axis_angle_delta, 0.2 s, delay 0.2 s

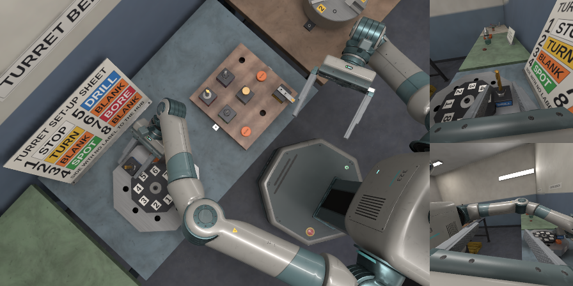R 369 -75 372, -6 100 -7, 95 4 -29, 128. L 784 306 121, 18 84 -50, 98 -21 0, 61. Camera 555 160 1221, 3 -6 -100, -86 -51 1

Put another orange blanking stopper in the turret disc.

right position: 0.0 0.0 0.0; rotation: -0.97 -0.17 -0.17 0.1
left position: -3.4 -3.9 3.4; rotation: -0.15 0.04 -0.99 12.2
